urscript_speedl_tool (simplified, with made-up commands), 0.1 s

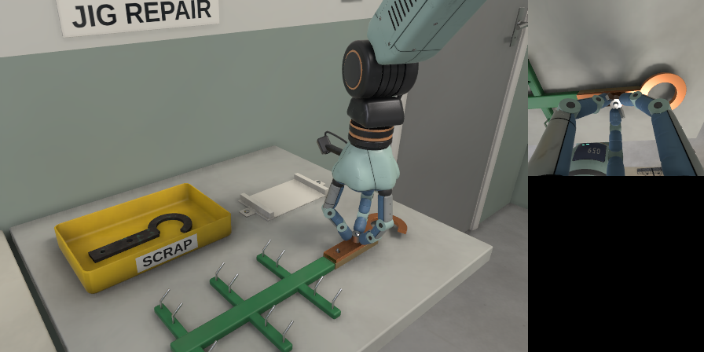R 147 369 548, 0 100 0, 100 0 9, 15, tips 0 -17 146, 14 6 145, -13 6 145. Base. Camera 1225, 0 45 89, 100 0 0

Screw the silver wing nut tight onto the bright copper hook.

speedl(in_tool([-0.008, -0.004, -0.002, -0.02, 0.01, 1.94]), a=5)
rq_move(254)
set_thumb([0.000, 0.000, 0.000])
set_index([-0.010, 0.000, 0.000])
set_middle([0.018, 0.000, -0.007])
set_base([0.000, 0.000, 0.00])
